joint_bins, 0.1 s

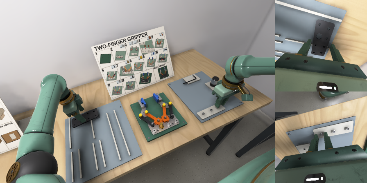R joints 79 67 -77 128 116 -110 -83, 385 -280 36, -1 0 -100, 1 100 0, 20. L joints 81 36 -59 56 112 -117 -36, 624 336 43, 0 -11 -99, 100 0 0, 64. Torso joints 284. Base. Camera 161 178 556, 67 -20 -72, -39 -92 -10

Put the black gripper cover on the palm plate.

128 128 128 128 128 128 128 69 126 127 128 127 125 131 125 148 128 128 128 128
